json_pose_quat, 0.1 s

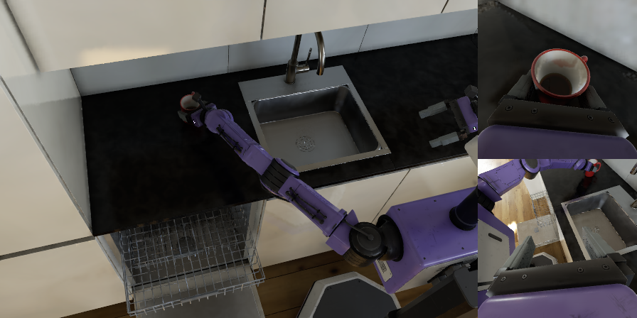R 336 -66 1241, 18 79 -59, 98 -19 5, 94. L 792 568 968, 78 35 -52, 41 -91 0, 78. Camera -238 711 2191, 52 -18 -83, -26 -97 4
{"right": {"position": [0.336, -0.066, 1.241], "rotation": [0.272, -0.679, -0.577, -0.362], "gripper": 0.094}, "left": {"position": [0.792, 0.568, 0.968], "rotation": [0.102, -0.852, -0.180, -0.482], "gripper": 0.078}}

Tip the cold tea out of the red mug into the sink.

{"left": {"position": [0.791, 0.569, 0.972], "gripper": 0.068}}
